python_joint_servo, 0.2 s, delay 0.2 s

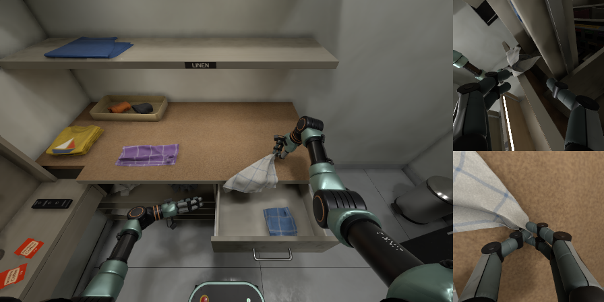R joints 43 8 53 22 -83 -3, 688 -251 831, 26 26 -93, 97 -7 25, 0, tips 0 -6 144, 12 4 147, -12 0 145. L joints -1 13 69 101 -69 -151, 473 129 758, 40 -90 -17, 56 39 -74, 59, tips 0 39 145, 12 -38 146, -12 -37 146. Torso joints 705. Base. Head 0 48. Camera 133 -1 1465, 67 0 -74, 0 -100 0
right.servo_j([0.755, 0.138, 0.929, 0.389, -1.442, -0.045])
right.gripper.move(0.000)
right.move_thumb(0.000, -0.006, 0.144)
right.move_index(0.012, 0.004, 0.147)
right.move_middle(-0.012, 0.000, 0.145)
left.servo_j([-0.013, 0.223, 1.200, 1.768, -1.201, -2.639])
left.gripper.move(0.059)
left.move_thumb(0.000, 0.039, 0.145)
left.move_index(0.012, -0.038, 0.146)
left.move_middle(-0.012, -0.037, 0.146)
torso.move(0.705)
base.move(0.000, 0.000, 0.000)
head.move(-0.001, 0.837)

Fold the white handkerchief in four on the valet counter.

right.servo_j([0.746, 0.098, 0.951, 0.353, -1.446, -0.017])
right.gripper.move(0.001)
right.move_thumb(0.000, 0.016, 0.131)
right.move_index(0.012, -0.017, 0.135)
right.move_middle(-0.012, -0.014, 0.136)
left.servo_j([-0.012, 0.224, 1.197, 1.769, -1.202, -2.640])
left.gripper.move(0.060)
left.move_middle(-0.012, -0.038, 0.146)
base.move(0.000, -0.021, 0.000)
